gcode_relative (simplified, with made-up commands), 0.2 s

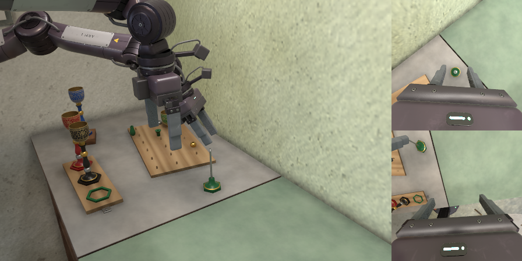R 527 -264 1111, 0 0 -100, 0 -100 0, 110. L 711 -92 986, 39 -34 -86, -66 -75 0, 52. Base. Camera 320 -886 1406, 37 83 -42, 90 -43 -6

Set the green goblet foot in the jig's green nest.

T2 G91 G1 X0.3 Y0.4 Z-21.9
